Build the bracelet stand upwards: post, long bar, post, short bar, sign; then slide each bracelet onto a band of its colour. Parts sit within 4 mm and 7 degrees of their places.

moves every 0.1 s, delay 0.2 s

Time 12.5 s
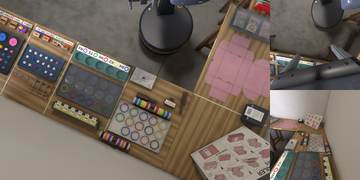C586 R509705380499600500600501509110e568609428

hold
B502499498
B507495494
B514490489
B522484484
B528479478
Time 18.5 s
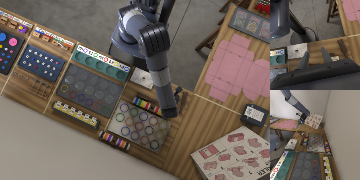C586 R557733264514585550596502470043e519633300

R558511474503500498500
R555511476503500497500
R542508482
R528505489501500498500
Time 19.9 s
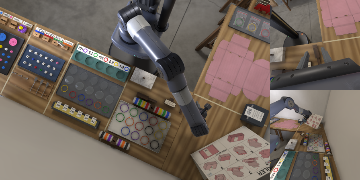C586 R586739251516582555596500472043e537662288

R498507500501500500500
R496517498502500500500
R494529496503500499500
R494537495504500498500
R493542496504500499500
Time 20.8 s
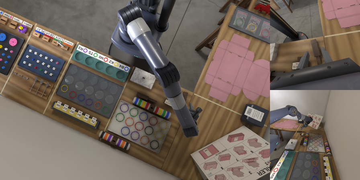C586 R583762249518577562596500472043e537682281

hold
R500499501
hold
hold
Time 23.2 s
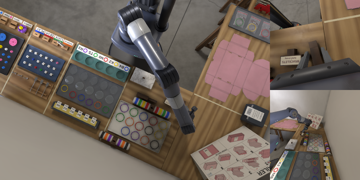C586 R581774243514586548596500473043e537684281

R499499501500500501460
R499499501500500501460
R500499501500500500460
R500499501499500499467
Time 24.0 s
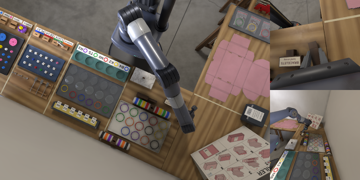C586 R581774243514587548596500473027e538684281

R499488501500499499500
R498478502499497498500
R494477504498492493500
R489482508498487487500
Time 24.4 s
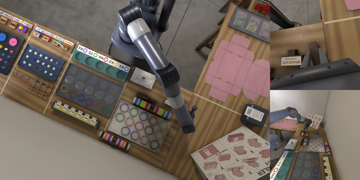C586 R581770244514587548597498475027e537680282

R484485510497483483500
R482487512496480482500
R481490514496479481500
R480491515496480481500
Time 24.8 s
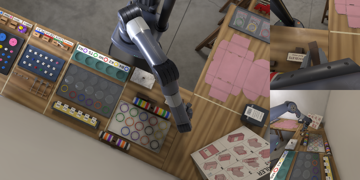C586 R575764247522585548597475500027e532667283

R478491515495480481500
R478492515495480481500
R478492516495479481500
R478492516494479481500
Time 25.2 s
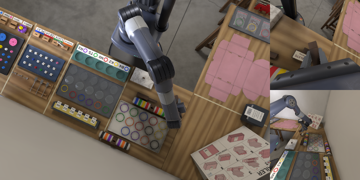C586 R566760254531581550581450530027e525657284

R478493516494480481500
R476493517494480481500
R476493517494479481500
R477493517494479480500
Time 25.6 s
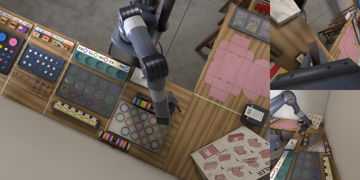C586 R556758261538576553551435556027e517651285

R477494518494480480500
R476494518494480480500
R476494518494480480500
R477494518494481480500
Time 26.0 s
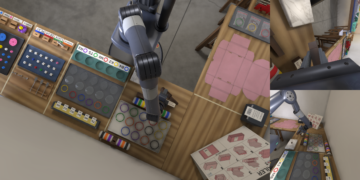C586 R546755268543569558511432572027e510648285

R476494519493481480500
R476495518493480480500
R476495518494480480500
R476495518494481480500
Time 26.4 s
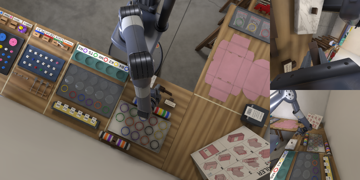C586 R536753276544562564470443576027e504647285

R476495518494481479500
R477496518494481480500
R477497518493481480500
R477497517493481480500
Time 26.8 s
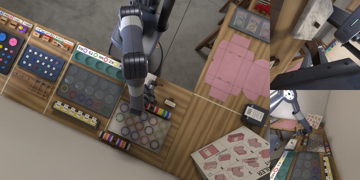C586 R526751283543555572435464567027e499647285

R478498516494481481500
R480501515495483483500
R486504511496488487500
R491506507497492491500
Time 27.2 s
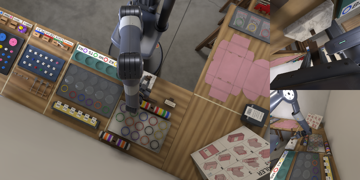C586 R517751290537551577413491548027e495647285

R495504504
R498501502
hold
hold
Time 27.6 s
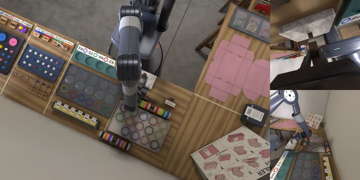C586 R514753292536550579409499542027e494648284

hold
R500500501
R500502502
R501504503
R501504503500500499500
R500504502
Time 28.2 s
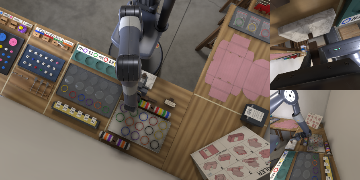C586 R515754292536550579409499542027e494649283

R500505501
R500505501
R500505502
R499505502
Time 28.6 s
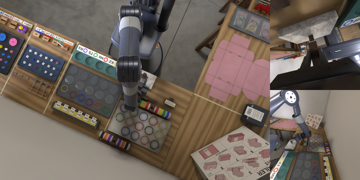C586 R515757292536550579409500542027e494651282

R499505501
R500499501
hold
hold
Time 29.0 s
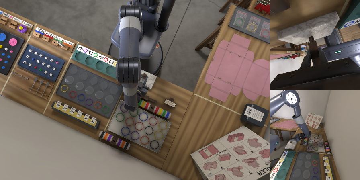C586 R515757293536549579409500542027e494651282

R499500501
hold
hold
hold
hold
hold
R499501501
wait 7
R499500502
R500501502
hold
